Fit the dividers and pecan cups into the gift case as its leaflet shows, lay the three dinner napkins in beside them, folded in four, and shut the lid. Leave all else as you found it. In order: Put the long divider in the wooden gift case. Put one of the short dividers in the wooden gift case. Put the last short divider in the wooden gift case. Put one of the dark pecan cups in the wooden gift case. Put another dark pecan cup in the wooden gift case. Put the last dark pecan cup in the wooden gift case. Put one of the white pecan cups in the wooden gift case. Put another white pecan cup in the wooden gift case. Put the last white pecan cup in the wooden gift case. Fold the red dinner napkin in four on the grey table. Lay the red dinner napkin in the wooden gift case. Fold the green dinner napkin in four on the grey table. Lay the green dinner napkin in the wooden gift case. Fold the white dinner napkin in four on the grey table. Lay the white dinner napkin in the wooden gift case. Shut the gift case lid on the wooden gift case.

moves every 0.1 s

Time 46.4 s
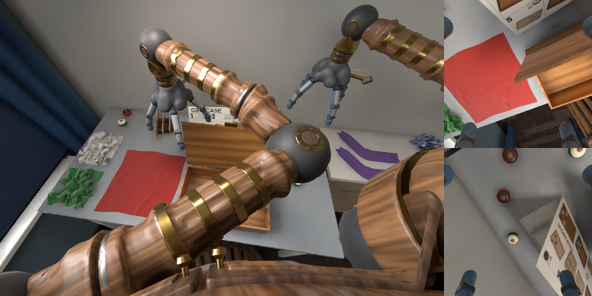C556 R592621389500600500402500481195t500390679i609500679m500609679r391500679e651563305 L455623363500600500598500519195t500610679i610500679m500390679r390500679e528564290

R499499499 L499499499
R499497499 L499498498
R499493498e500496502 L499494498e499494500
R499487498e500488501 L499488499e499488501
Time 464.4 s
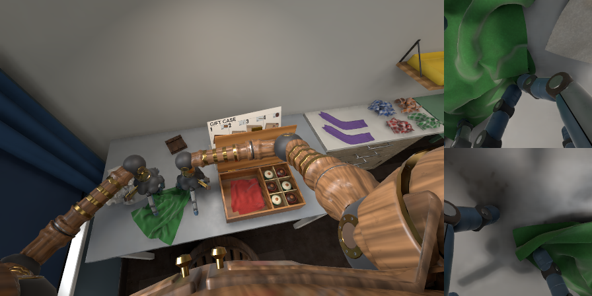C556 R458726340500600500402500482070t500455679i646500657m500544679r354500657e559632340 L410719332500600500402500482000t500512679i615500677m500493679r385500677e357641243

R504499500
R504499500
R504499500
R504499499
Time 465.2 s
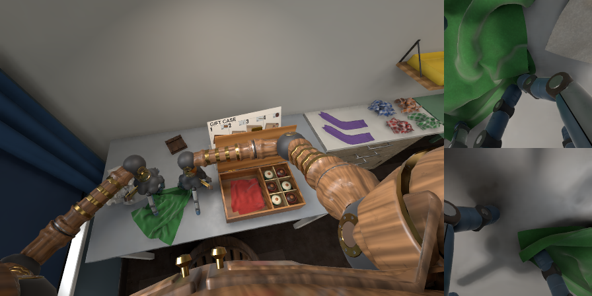C556 R460726340500600500402500482070t500455679i646500657m500545679r354500657e561631341 L410719332500600500402500482000t500512679i615500677m500493679r385500677e357641243

hold
hold
R501499499
hold
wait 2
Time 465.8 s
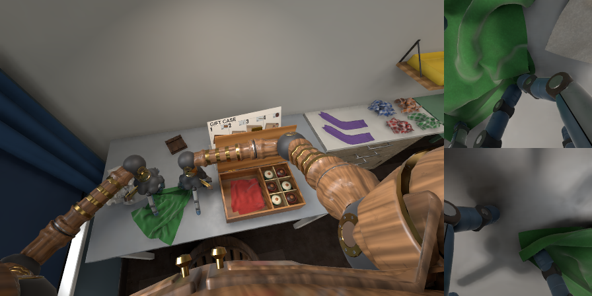C556 R460726341500600500402500482070t500455679i646500657m500545679r354500657e562631341 L410719332500600500402500482000t500512679i615500677m500493679r385500677e357641243

hold
hold
hold
hold
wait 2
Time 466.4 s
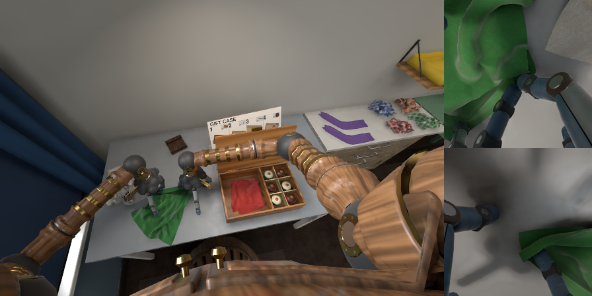C556 R460726341500600500402500482070t500455679i646500657m500545679r354500657e562631341 L410719332500600500402500482000t500512679i615500677m500493679r385500677e357641243

hold
hold
hold
hold
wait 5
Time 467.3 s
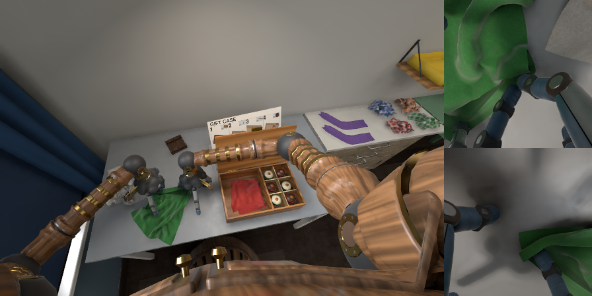C556 R460726341500600500402500482070t500455679i646500657m500545679r354500657e562631341 L410719332500600500402500482000t500512679i615500677m500493679r385500677e357641243

hold
hold
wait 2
R500498499500500501500t500502500m500499500
R500497499t500508500m500493500
